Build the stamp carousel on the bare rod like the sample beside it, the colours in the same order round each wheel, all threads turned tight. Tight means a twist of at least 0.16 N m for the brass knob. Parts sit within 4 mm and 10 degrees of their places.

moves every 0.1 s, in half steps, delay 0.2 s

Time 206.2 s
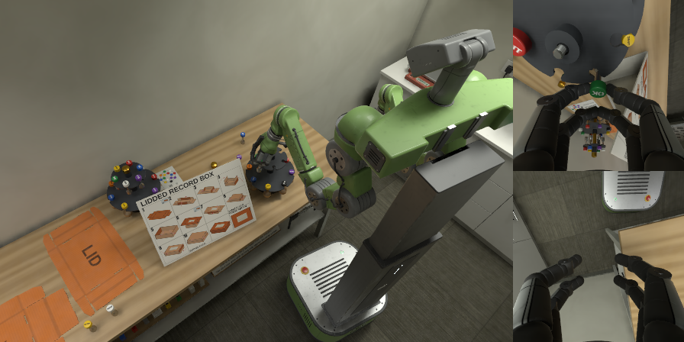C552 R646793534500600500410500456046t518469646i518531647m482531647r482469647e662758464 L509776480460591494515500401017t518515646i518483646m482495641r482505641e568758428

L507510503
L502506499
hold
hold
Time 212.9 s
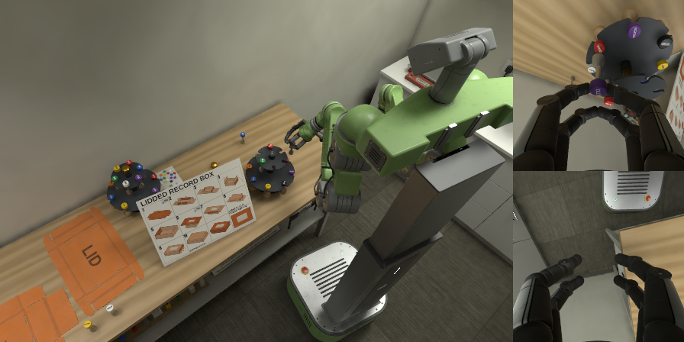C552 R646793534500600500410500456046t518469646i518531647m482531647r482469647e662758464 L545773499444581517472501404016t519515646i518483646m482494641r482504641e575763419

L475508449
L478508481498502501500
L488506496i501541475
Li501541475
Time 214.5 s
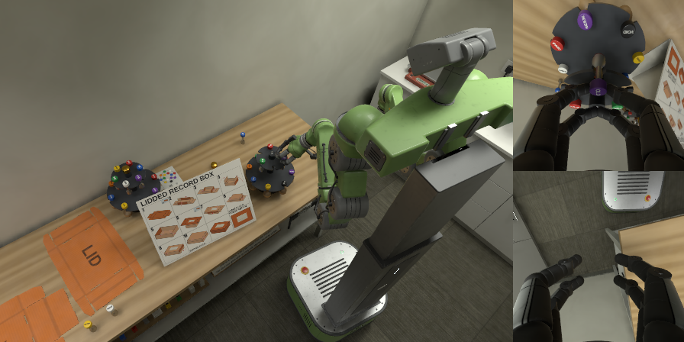C552 R646793534500600500410500456046t518469646i518531647m482531647r482469647e662758464 L533777487445581520465499406016t518515645i518483646m482494641r482504641e575766409

Li502541475
Lt500478489i502533483m500522487r500478487
L501500497t500492497i501512496m500508496r500492496
L501502497t499500500i500500501m500499500r500501500
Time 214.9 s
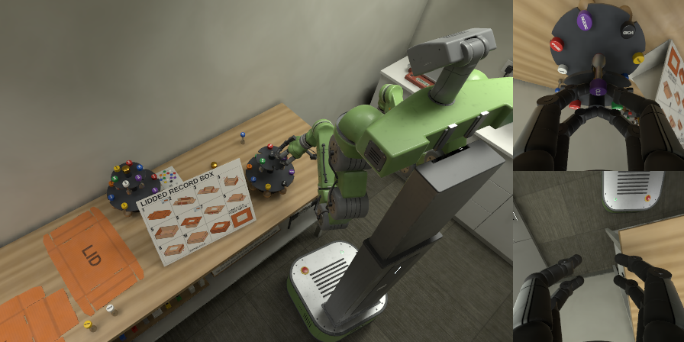C552 R646793534500600500410500456046t518469646i518531647m482531647r482469647e662758464 L533777487445581520465500406016t518515645i518483646m482494641r482504641e576766409

Lt500501500i500499500
Lt500501500i500499500m500499500r500501500
Lt500502500i500499499m500499500r500501500
Lt500506500i500495499m500492501r500508501
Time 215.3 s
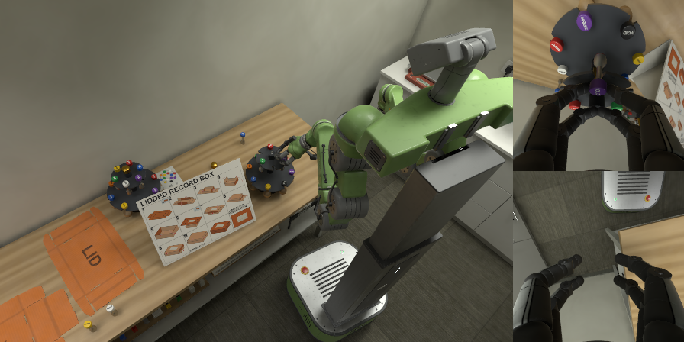C552 R646793534500600500410500456046t518469646i518531647m482531647r482469647e662758464 L534777487445581521465500406021t517517646i518481647m482492642r482506642e576766408

Lt500509500i500491500m500486503r500515503
Lt501506500i500493500m500486503r500516503
L502494499i500497501m500490503r500511503
L503484498t501503501i500498501m500492502r500509502
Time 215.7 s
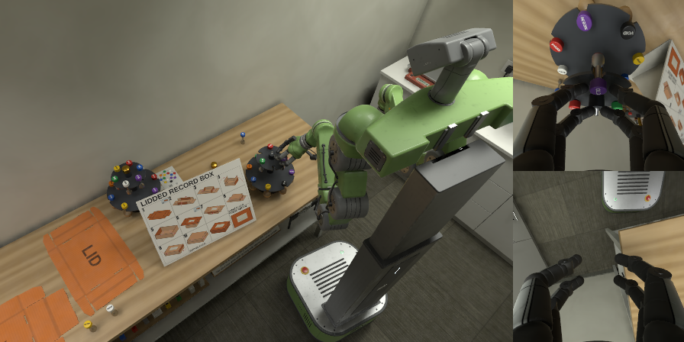C552 R646793534500600500410500456046t518469646i518531647m482531647r482469647e662758464 L533777487445581520465500406032t518524646i518476646m482485644r482513643e576766408

L501466506502502499500m500494501r500506501
L492442521501506497500t500502500i500499500
L476432544498510497500r500502500
L457438567497512495500
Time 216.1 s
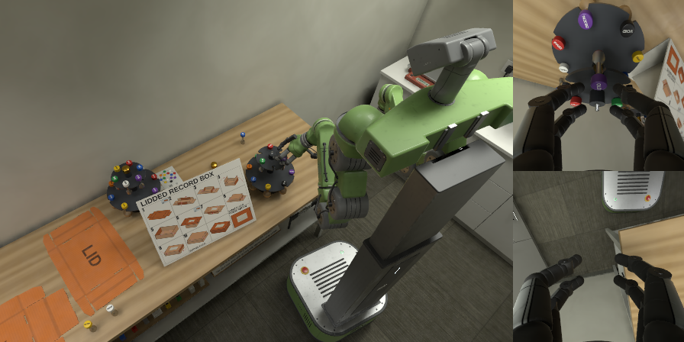C552 R646793534500600500410500456046t518469646i518531647m482531647r482469647e662758464 L534774487445581521464500407040t519528647i518472647m482473647r482527646e575765410

L445464582497514492500
L439504588497516492500
L437542592497516492500
L437566592497516492500
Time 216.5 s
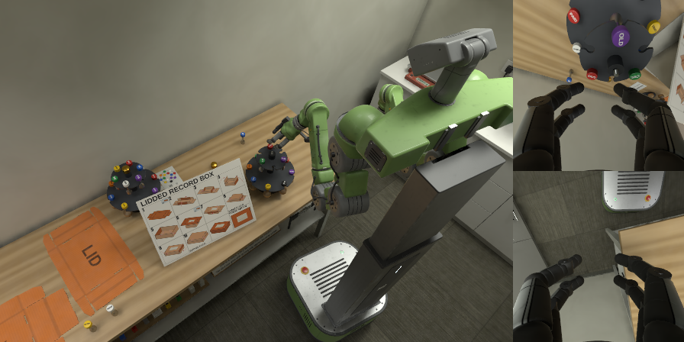C552 R646793534500600500410500456046t518469646i518531647m482531647r482469647e662758464 L526762500451584524457500410041t519529646i518471647m482472647r482528646e572760429

L437574592499518494500
L439578590499518494500
L439578590499516494500
L440578592499516494500
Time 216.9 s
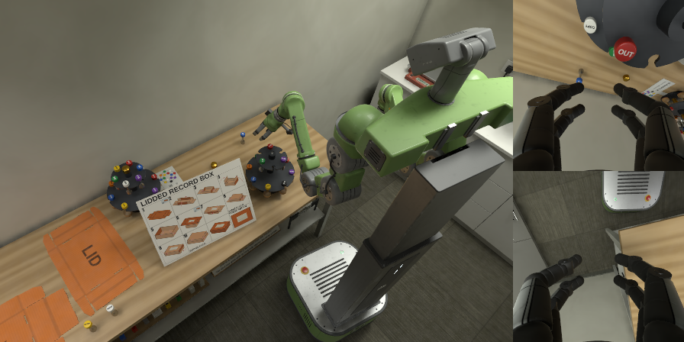C552 R646793534500600500410500456046t518469646i518531647m482531647r482469647e662758464 L511776523459588526445499417042t519529646i518471647m482471647r482528646e561761447

L440576592499516494500
L442574588499516494500
L451564576500514496500
L465546553501510497500
